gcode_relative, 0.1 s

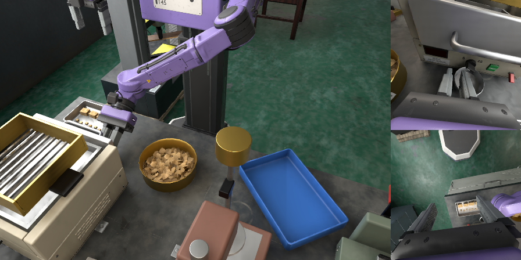R 429 -133 246, 0 0 -100, 0 100 0, 94. L 701 53 37, 87 3 -50, 3 -100 0, 20. Camera 1101 538 668, -64 -32 -70, -42 91 -3

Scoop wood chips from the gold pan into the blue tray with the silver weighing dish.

T2 G91 G1 X1.6 Y-0.6 Z-1.8 A0.2 B0.3 C0.3 S20.0
